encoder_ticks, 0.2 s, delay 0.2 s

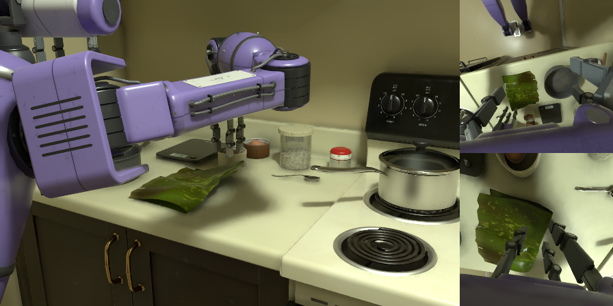R joints 112 55 -69 87 -87 95 56, 641 -81 109, 0 0 -100, 1 -100 0, 40. L joints 154 86 -77 125 -44 103 -102, 352 144 342, 0 0 -100, 0 100 0, 128. Torso joints 417. Camera -378 -715 452, 82 50 -29, 52 -86 -2
3322,2674,1268,3034,1062,3134,2691,40,3802,3024,1173,3470,1550,3221,893,128,417

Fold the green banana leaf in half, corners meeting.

3297,2656,1257,3054,1040,3105,2718,60,3802,3023,1173,3470,1550,3221,893,128,417
